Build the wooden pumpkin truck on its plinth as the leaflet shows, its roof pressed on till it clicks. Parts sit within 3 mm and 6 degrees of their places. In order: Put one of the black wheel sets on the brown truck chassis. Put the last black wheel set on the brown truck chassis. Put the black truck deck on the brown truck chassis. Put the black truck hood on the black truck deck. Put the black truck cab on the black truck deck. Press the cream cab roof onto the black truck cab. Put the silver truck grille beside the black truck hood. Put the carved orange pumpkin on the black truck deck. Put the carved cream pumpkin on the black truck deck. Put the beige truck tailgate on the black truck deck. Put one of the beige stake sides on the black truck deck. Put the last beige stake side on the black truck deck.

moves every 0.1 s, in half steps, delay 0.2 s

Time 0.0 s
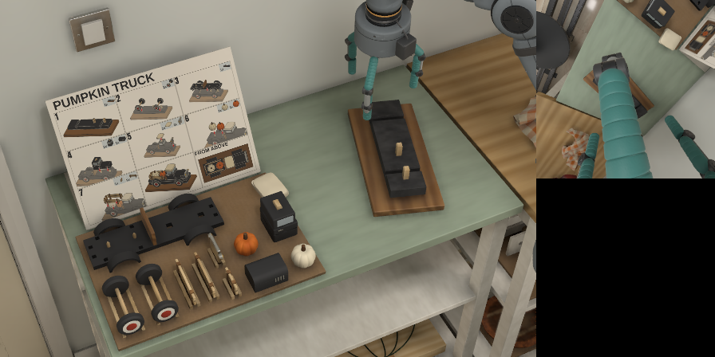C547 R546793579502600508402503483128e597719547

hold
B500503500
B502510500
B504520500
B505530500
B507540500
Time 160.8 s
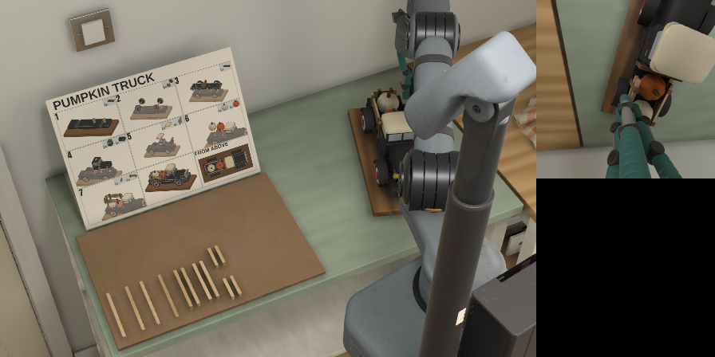C547 R573846635500600500460500408010e568758577

hold
hold
R497504500500502500500
R494508500
R493510499
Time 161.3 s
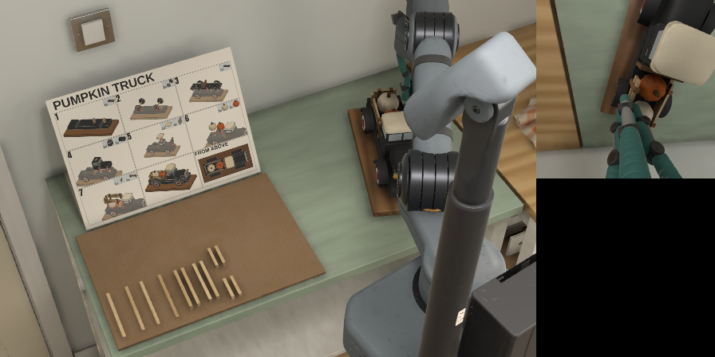C547 R573846635500600500460500408010e568758577

R494510500
R494510500
R494510500500502500500
R496510499
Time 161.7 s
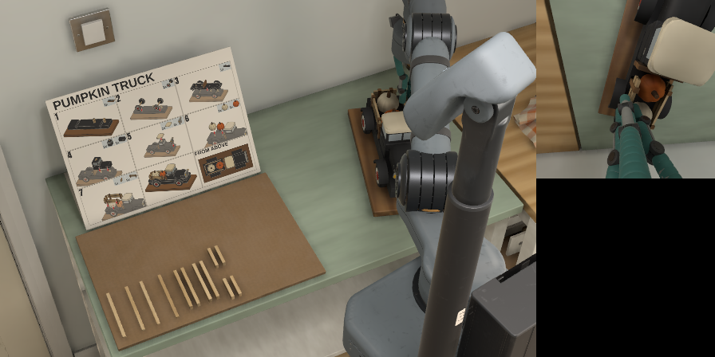C547 R572848634500600500459500409010e567759577

R497510500
R497510500
R499510501
R500512500
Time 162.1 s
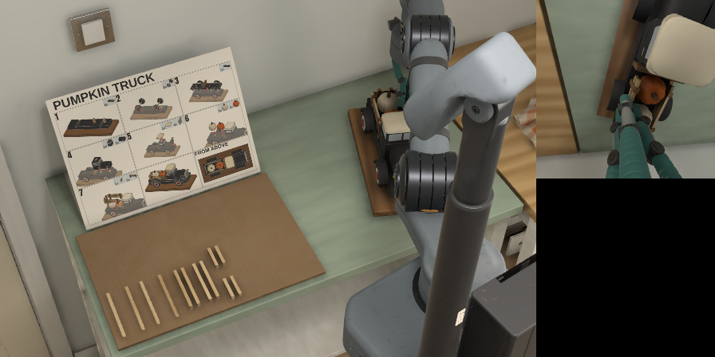C547 R571851634500600500459500409010e566760577

R500512500
R500510500
R500510500
R500510500
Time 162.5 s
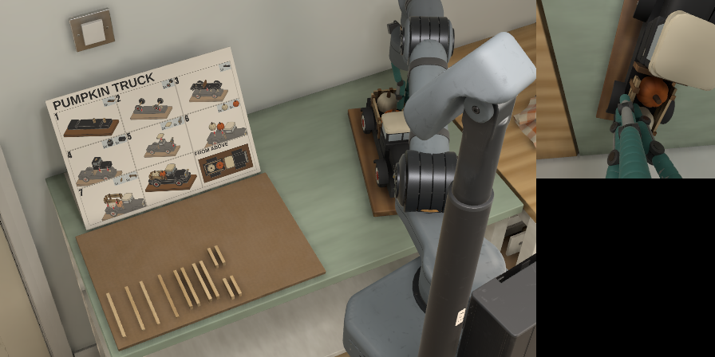C547 R571853634500600500459500409010e566762578

R500510500
R500506500
hold
hold
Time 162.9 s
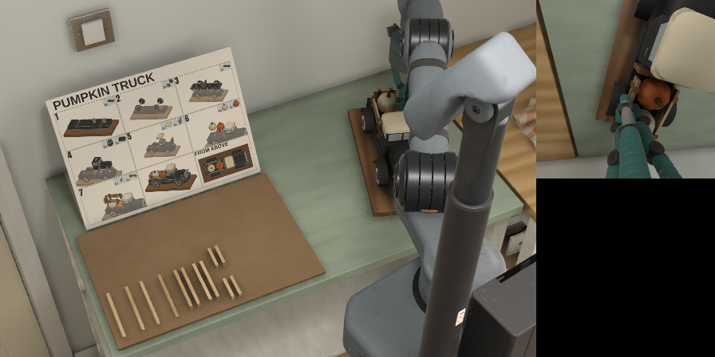C547 R571855634500600500459500409010e566763578

R500500500500500500510
R500498500500500500507
R500496500
R500494500
R500482500
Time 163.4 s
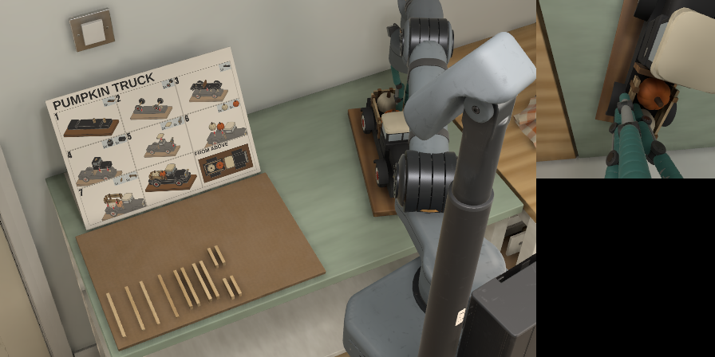C547 R571855634500600500459500409017e566763578

R500468500
R500460500
R499464499
R499476501
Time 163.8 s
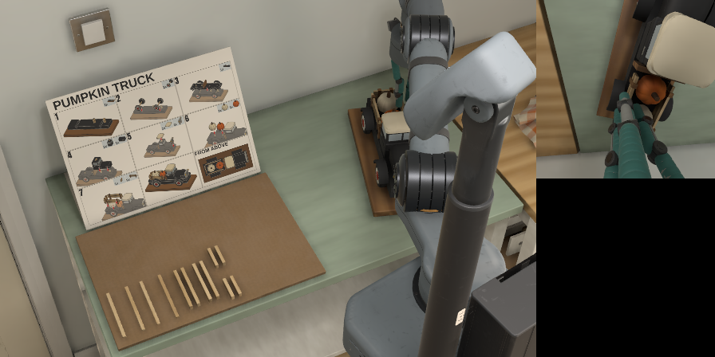C547 R571850634500600500459500409017e566760577

hold
hold
hold
R501480499500502500540
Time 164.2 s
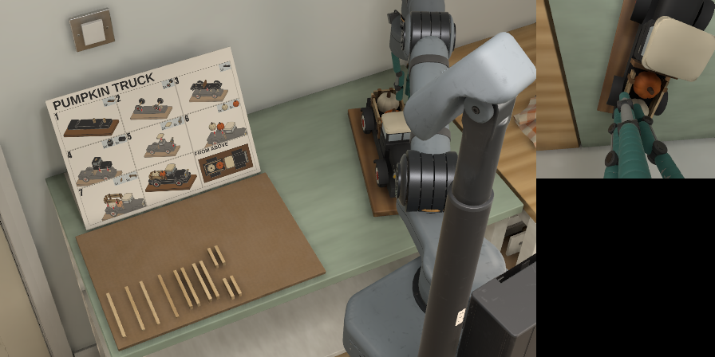C547 R571846634500600500459500409017e566758577

R501460496503502500540
R501452482511500500540
R501456465521498501540
R499456452527500501538e472404411
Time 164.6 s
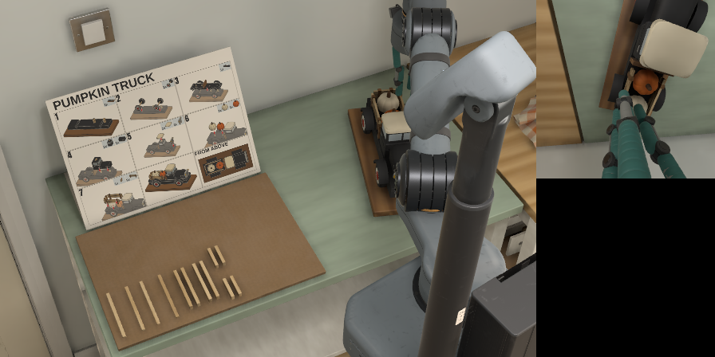C547 R571840634500600502458502409028e566755576

R501458445533500501500
R501464445531500499500
R505472452525500500500
R505482469516500501500
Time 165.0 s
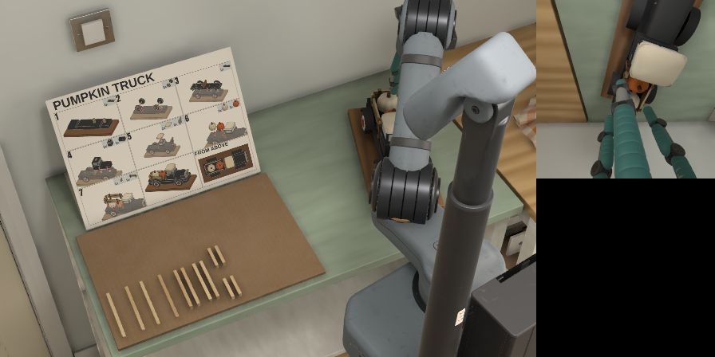C547 R571831624498597525458522412063e561735557

R504494487506500500500
hold
hold
hold
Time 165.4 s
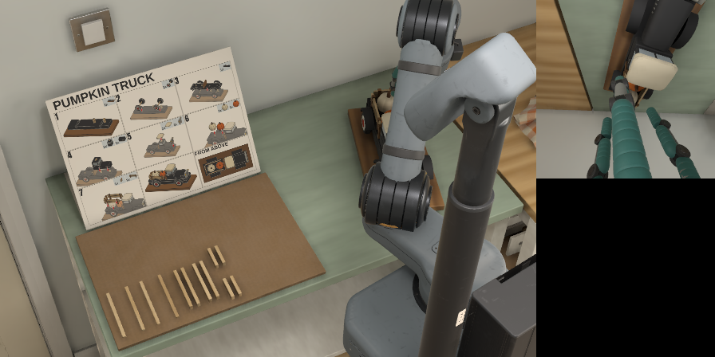C547 R572828618498594535458531415070e559726544

R500486486507500501540
R501472473516500501540
R499456458525500502540
R501446448531498502540
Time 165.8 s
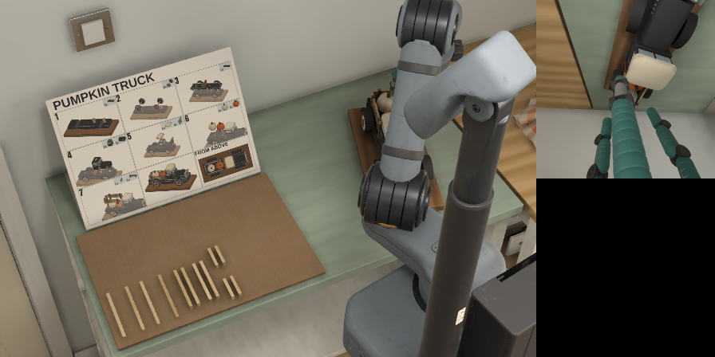C547 R572826617498592538458534416073e558725543

R503442442533500501540
R503444445533500501536
R502454455528500500500
R507464467520500500500
